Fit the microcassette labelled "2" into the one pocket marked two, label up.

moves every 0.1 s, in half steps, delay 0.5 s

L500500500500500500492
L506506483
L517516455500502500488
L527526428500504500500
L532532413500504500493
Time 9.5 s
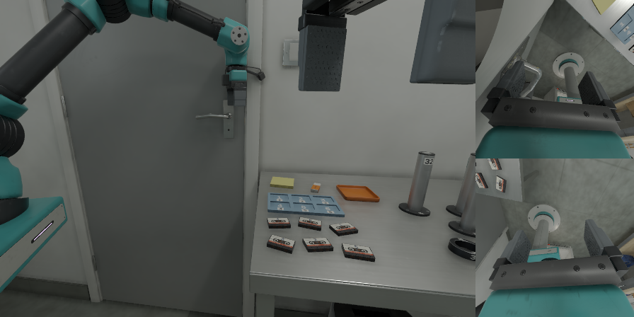C515 R524500288500600500525500403094 L499506451500600500526500403094

L535534407500504500500
L537536406500504500492
L537536406500504500500
L537538406500504500493
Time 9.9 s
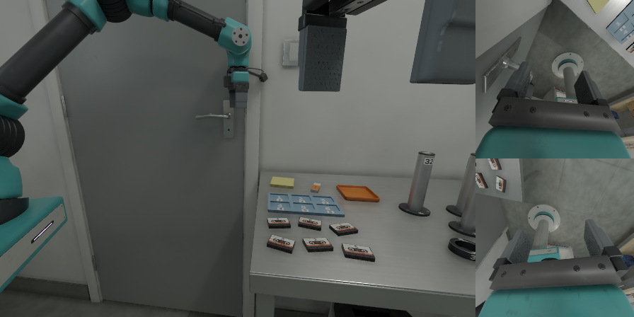C515 R524500288500600500525500403094 L503509442500600500524500403079

L535538407500504500500
L535538407499504498500
L536538404499506498500
L537540406
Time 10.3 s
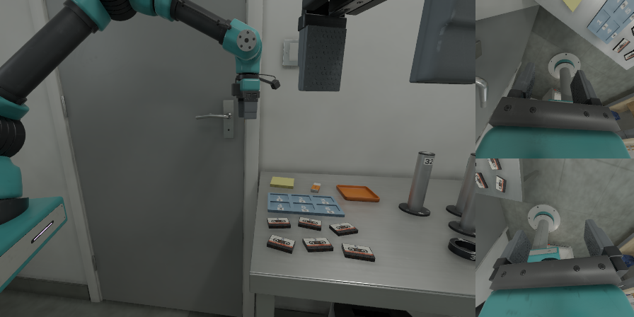C515 R524500288500600500525500403094 L511517422500600500521500402063

L535542407500504500500
L535542407500504500500
L536542409500504500500
L536544409500504500500
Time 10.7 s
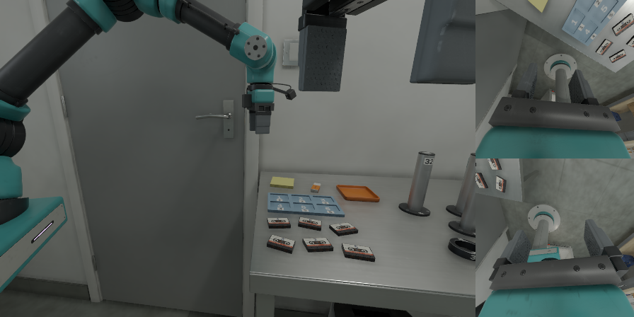C515 R524500288500600500525500403094 L518525401500600500518500402056

L535546410499506498500
L535548410
L532550413500504500500
L534556412500504500500
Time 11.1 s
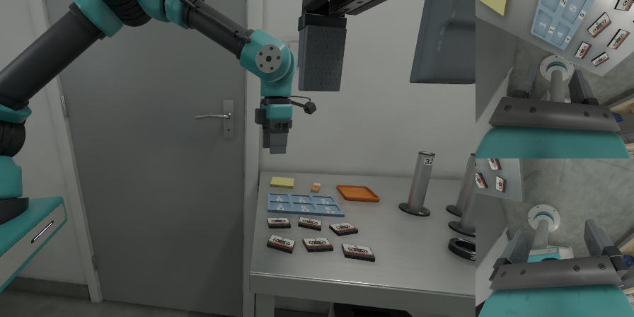C515 R524500288500600500525500403094 L526535381500600501515501401056

L532558421500504500500
L527560433500504500500
L520558448499504498500
L510550471
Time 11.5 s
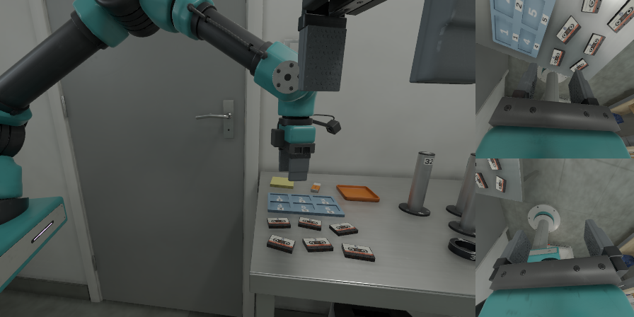C515 R524500288500600500525500403094 L534545361500600501512501401056

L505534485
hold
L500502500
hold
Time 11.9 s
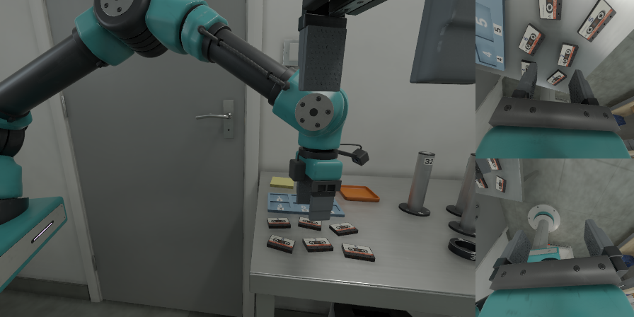C515 R524500288500600500525500403094 L540558346500600501509501400056

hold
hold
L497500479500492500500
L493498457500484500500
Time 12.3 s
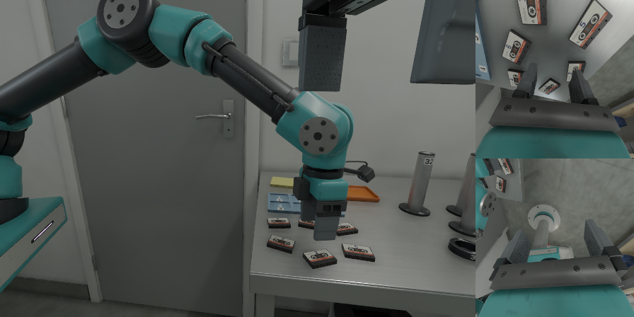C515 R524500288500600500525500403094 L541562344500600500509500400056

L493498446500480500500
L493498449498480501500
L494500455498482501500
L496500465500486500500
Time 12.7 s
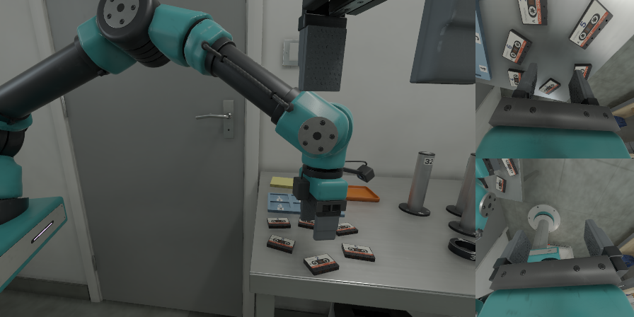C515 R524500288500600500525500403094 L540562343500600500511500401056

L498500480
L499500494500498500500
hold
hold
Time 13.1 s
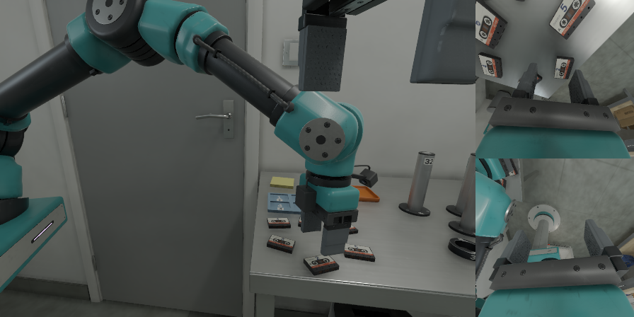C515 R524500288500600500525500403094 L539562332500600500525500403056

L500512500500500500489
L500526500
L500530500
L500526500501500497500
L500522500
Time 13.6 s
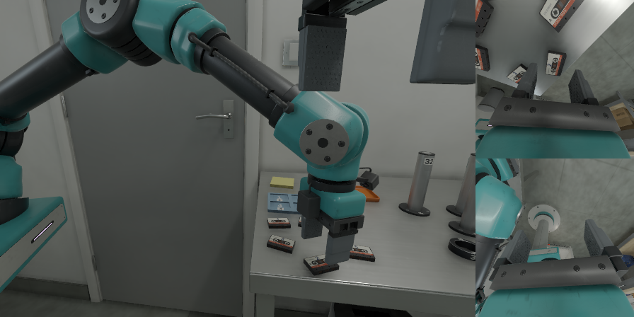C515 R524500288500600500525500403094 L538562330500600500529500404056

L500516500500500500500
L500508500
hold
hold
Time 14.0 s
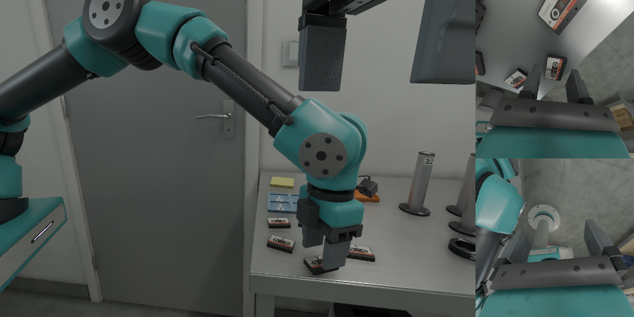C515 R524500288500600500525500403094 L538567329500600500529500404045

L500500500500500500484
hold
hold
hold
